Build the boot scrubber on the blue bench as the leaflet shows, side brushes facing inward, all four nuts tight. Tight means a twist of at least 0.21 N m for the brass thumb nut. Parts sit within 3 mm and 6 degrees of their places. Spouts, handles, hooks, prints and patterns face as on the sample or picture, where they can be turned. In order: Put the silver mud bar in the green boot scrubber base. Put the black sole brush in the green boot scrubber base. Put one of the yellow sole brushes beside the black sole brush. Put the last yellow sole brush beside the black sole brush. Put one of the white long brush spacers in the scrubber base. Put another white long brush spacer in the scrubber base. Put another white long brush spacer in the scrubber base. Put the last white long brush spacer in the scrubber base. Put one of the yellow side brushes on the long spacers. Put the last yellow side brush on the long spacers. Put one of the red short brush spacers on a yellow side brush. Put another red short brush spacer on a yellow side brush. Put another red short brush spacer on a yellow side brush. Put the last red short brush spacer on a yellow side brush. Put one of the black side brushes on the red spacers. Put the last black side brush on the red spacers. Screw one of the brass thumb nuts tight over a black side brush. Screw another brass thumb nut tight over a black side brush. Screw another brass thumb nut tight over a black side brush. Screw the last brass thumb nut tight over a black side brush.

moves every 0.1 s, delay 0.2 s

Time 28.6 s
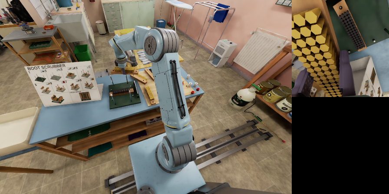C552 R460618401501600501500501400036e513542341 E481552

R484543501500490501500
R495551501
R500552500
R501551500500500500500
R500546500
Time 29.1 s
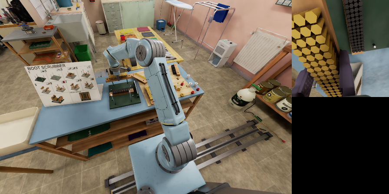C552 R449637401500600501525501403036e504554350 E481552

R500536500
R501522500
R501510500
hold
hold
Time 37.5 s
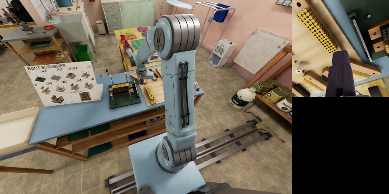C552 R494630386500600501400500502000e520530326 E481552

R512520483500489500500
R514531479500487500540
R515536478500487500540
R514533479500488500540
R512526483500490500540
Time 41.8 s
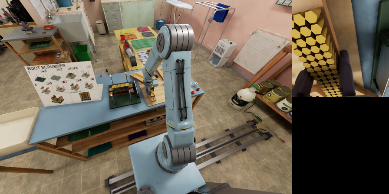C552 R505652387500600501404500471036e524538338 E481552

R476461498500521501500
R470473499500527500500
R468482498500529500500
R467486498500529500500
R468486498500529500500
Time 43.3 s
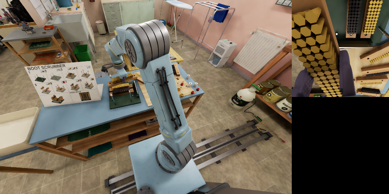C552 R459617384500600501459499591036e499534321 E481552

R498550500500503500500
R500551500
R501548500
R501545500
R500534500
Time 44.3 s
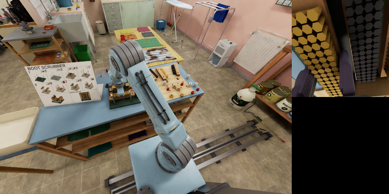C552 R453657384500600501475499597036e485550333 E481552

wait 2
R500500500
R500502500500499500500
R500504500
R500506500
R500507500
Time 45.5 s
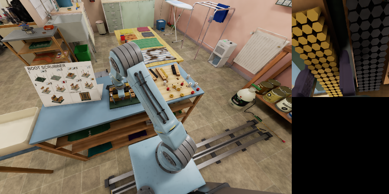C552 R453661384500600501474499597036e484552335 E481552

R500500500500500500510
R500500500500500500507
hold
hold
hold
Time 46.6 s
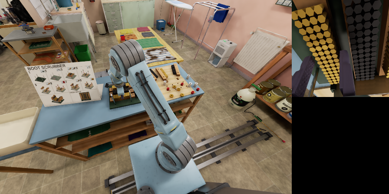C552 R453653384500600501474499597044e485549333 E481552

R513452506499500503500e526479491
R528467514498500505500e529484499
R539486519498499507500e532491508
R546501522498499508500
R547508522498499508500
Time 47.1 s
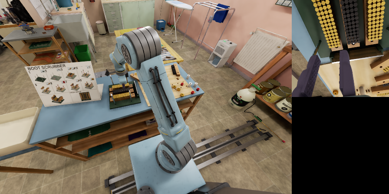C552 R462631389495600500474499597034e497538327 E481552

R545511522497499508500
R546511523497499508500
R547511522498499508500
R546511521498499508500
R546511522497499509500
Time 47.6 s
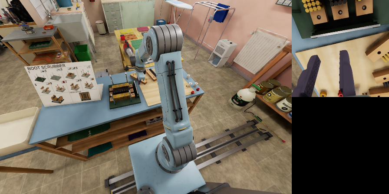C552 R488635401479598495472499596034e514539337 E481552

R547510523497499509500
R547510522498499508500
R545510521498499508500
R547511523497499508500
R547511523497499508500
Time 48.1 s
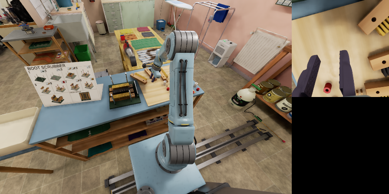C552 R514641413465593490470499595034e533547350 E481552

R546511522497499508500
R546510521498499508500
R537509518498499507500
R525506512499499505500
R512503506
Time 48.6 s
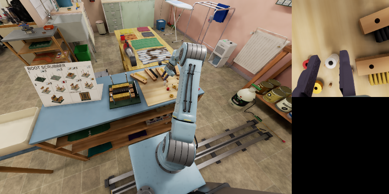C552 R539647424451586484468500595034e552563360 E481552

hold
hold
hold
R495503490e503492495
R491508482
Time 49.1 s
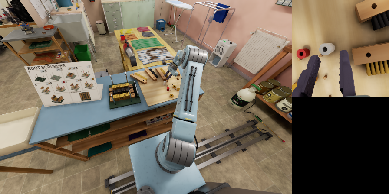C552 R544648426449584483467499594034e557569363 E481552

R494515487
R498522496499501500500
R500521499
R500514499
R501508498
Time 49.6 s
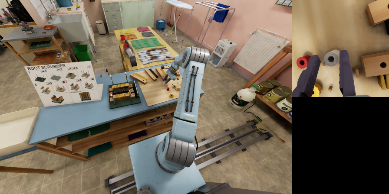C552 R541656421449584483468500595034e558568362 E481552

hold
R501499498
R500499499500500500466
R500500500
hold
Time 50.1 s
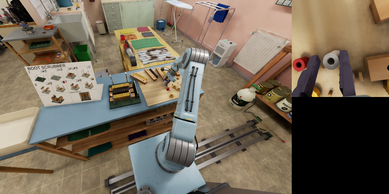C552 R542658421449584483468500595034e559569363 E481552

hold
hold
hold
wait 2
R500491500
R498482500
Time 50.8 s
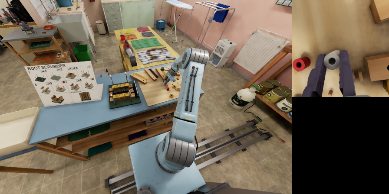C552 R542658421449584483468500595021e559569363 E481552

R486477500
R471476501
R459477501500501500500
R453479501
R451480502500501500500
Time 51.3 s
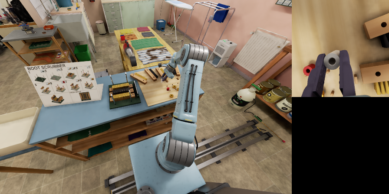C552 R533648421449584483468500595021e554564361 E481552

R451479502500501500500
R451479501
R451480501500502500500
R451481502
R450479502500501501500
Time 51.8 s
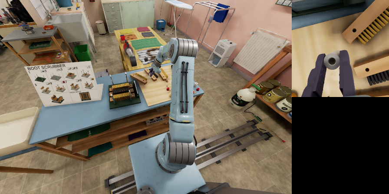C552 R506636422449584484470500596021e540557358 E481552

R452480502500501501500
R451480501
R451480501500501500500
R452481502501502500500
R453483502
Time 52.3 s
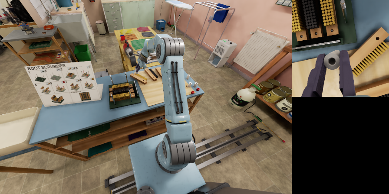C552 R481626423448584485473500596021e525555356 E481552

R456486501500501500500
R472498501
R490510501
R499510501
hold
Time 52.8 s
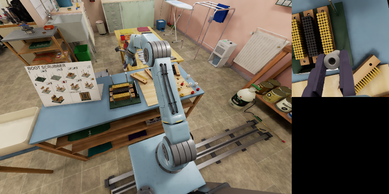C552 R458620424448584487475499597021e512558356 E481552

hold
hold
R500503500
R500504499
R500505499
R500505500
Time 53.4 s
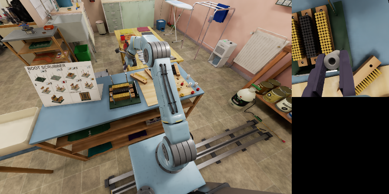C552 R458622424447584487475499597021e512559357 E481552

R500507500
R500510500
R500519500
R500527500e503509507
R500532500
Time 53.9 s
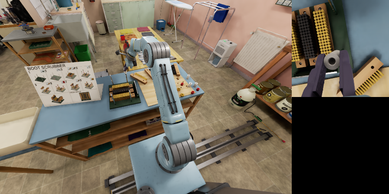C552 R458626424447584487475499597021e512560357 E481552

R501532500
R500533500
R500534501
R500533500500501500500
R500530500
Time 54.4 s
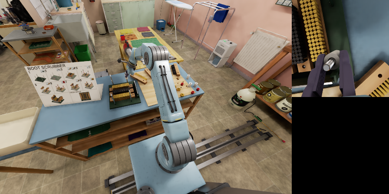C552 R458643424447584487475499597021e512566362 E481552

R500522500
R500513500
R500505500
hold
hold
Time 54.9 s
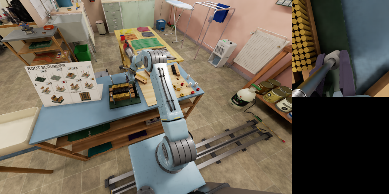C552 R458656424447584487475499597021e511573365 E481552

R500500500500500500510
R500500500500500500508
hold
R500500500
hold
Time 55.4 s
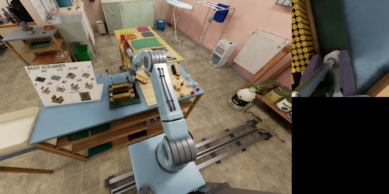C552 R458657424447584487475499597030e512573365 E481552

hold
R500487501
R499473502
R499462501
R500459500
R501455500
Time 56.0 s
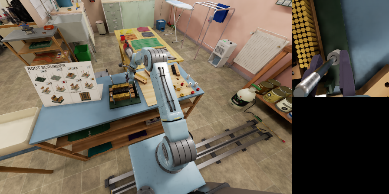C552 R458649424447584487475499597029e512570364 E481552

R504457500
R519470499
R538485498500501500504
R550498498500502500500
R551505498500502500500
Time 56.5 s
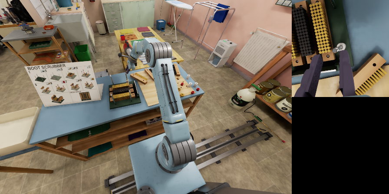C552 R464629424447584488476499597029e514560358 E481552

R553509498500502500500
R555508497500502500500
R554508497500502500500e532495498
R554508498500502500500
R554508498
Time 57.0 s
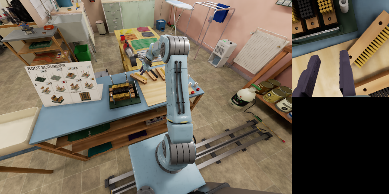C552 R493632422447584490480499598033e529553355 E481552

R554508497499502500500
R552508497499502500500
R553508498500502499500
R553508498500502499500
R554508498500502500500
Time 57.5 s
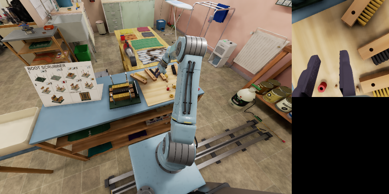C552 R523636421446584491483499599033e546553354 E481552

R554508498500502500500
R554508497500502500500
R553507497500502500500
R555508498500502500500
R553508498500502500500
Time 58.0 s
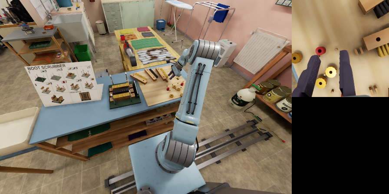C552 R552640419446584494487499599033e560557354 E481552

R553508498500502500500
R554508498500502500500
R553508498500502500500
R552508498500502500500
R551508497500502499500
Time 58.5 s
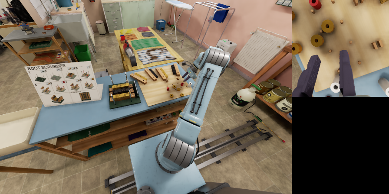C552 R582645418446584495491500600033e575566354 E481552

R543507498500502499500
R529504499
R514502500
hold
hold
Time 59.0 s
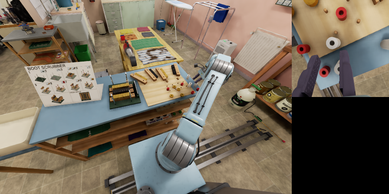C552 R604648416447584496493500600033e588579354 E481552

hold
R491501499
R483503499
R481508499
R486515499e498498500
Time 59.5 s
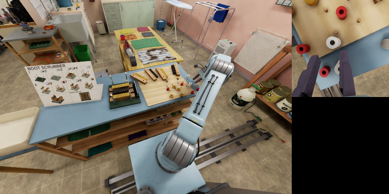C552 R602649416446584497493500600033e588578354 E481552

R492518499
R498517499
R500514499
R500511499
R500506498
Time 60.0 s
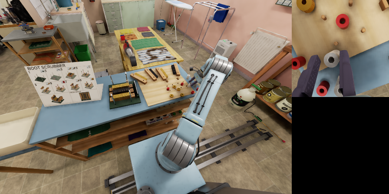C552 R597656416447584496493500600033e586577355 E481552

R501502498
hold
hold
R500499499500500500467
hold
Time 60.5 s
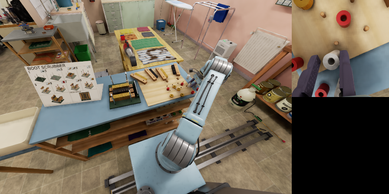C552 R597658415447584497493500600033e587579355 E481552

R500500500
hold
hold
hold
hold
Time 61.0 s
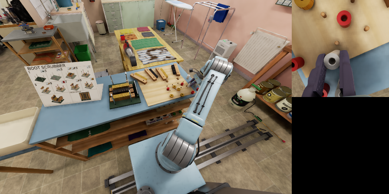C552 R597658415447584497493500600021e587578355 E481552

hold
R500492500
R497483499
R485478495
R471480490
R460482487500501500500
R454485485
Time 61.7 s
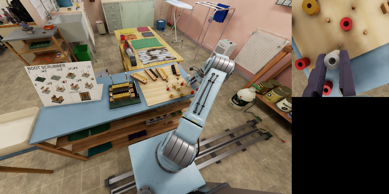C552 R594652414447584497493500600021e584573353 E481552

R452486484
R452486484499501501500
R452487484
R452487484500501500500
R452486483
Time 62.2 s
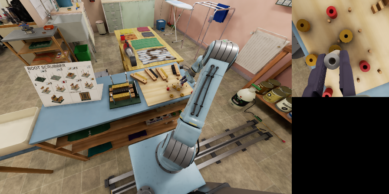C552 R570644406446584498495500600021e571553347 E481552

R452486483
R453487484e478480484
R452487484500501500500e479481484
R451486484
R451486484500501500500
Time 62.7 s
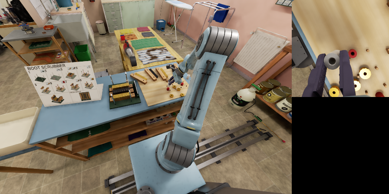C552 R543637397446584499496499600021e557540338 E481552

R451487484
R452486484
R453486484500501500500
R453487484
R452487484
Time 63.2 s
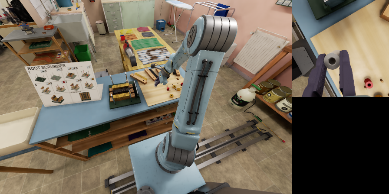C552 R516629388446584500498499600021e543531329 E481552

R452487484499501501500
R453487484
R451486484500501500500
R452488484
R459493486
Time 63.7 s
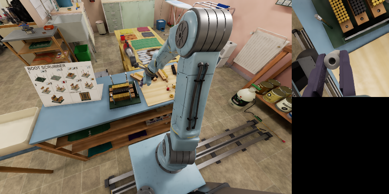C552 R489622380446584500500500600021e532526320 E481552

R475503492
R490511496
R499510499
R500504500
hold
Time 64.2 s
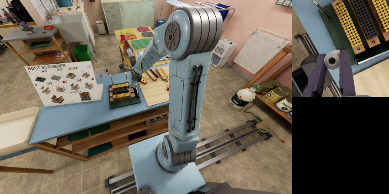C552 R472621374446584501501499600021e526525317 E481552

hold
R500502500500501500500
R500504500
R500504500
R500505500
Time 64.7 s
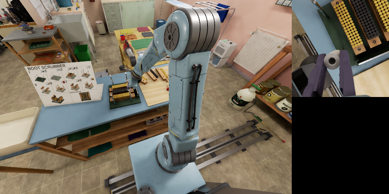C552 R472623374446584501501499600021e525526318 E481552

R500507500
R500510500
R500518500
R500527500e503511521
R500531501
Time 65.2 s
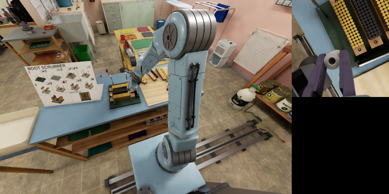C552 R471627374446584502501499600021e525527321 E481552

R500533500
R500533500
R500533500
R500532500
R500530500
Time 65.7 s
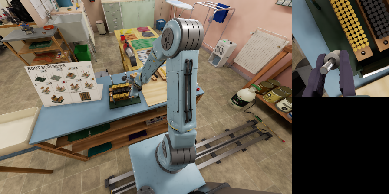C552 R471643374446584501501499600021e526534334 E481552

R501522500
R500513500
R500505500
hold
hold
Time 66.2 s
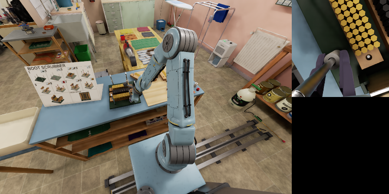C552 R471657374446584501501499600021e530544346 E481552

R500500500500500500510
R500500500500500500509
hold
hold
hold
hold
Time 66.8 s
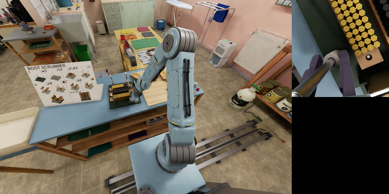C552 R471657374446584501501499600030e530544346 E481552

R500488501
R500474502
R500463501
R500459500
R500458499
R502459501
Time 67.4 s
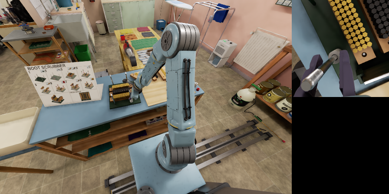C552 R471649375446584501501499600030e527537338 E481552

R516469505
R532482509500501500504
R543495513500502500500
R547505515
R549509515500501500500
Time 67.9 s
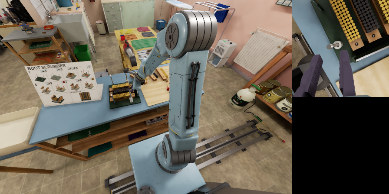C552 R476629376446584502502499600030e528528323 E481552

R551509515500502500500e525506510
R551508514500502500500
R551508515500502500500
R550509515500502500500
R549509515500502500500
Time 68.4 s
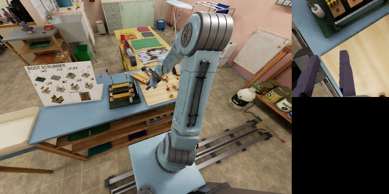C552 R506632384446584504505499600034e540530327 E481552

R550508515500502500500
R550508514500502500500
R550508514500502500500
R550508515500502500500
R550508515500502500500
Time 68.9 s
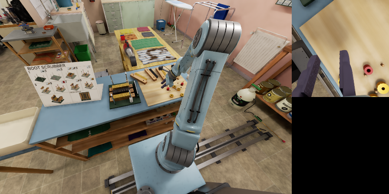C552 R534637392446584505509499600034e552535333 E481552

R549508515500502500500
R550508515500502499500
R551508515500502499500
R549508514500502500500
R550509515500502500500e530524509
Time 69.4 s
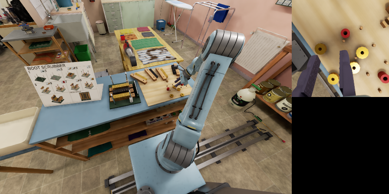C552 R562641400447584507512500599034e565545340 E481552

R550509515501502500500e530526508
R550508515501502500500
R549508514500502500500
R550508515500502500500
R551508515500502500500
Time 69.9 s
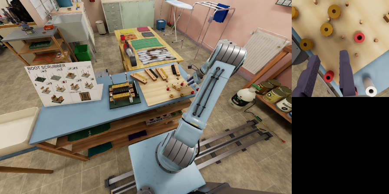C552 R590645408447584509516500599034e580559345 E481552

R548508514500502500500
R537506511
R527505508501501500500
R514502505
R504501502
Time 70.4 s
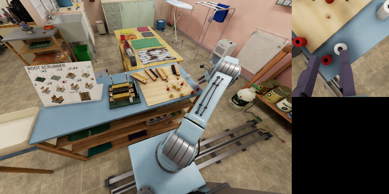C552 R615649415447584510519501598034e594580350 E481552

hold
hold
R492501502
R484503503
R482508504
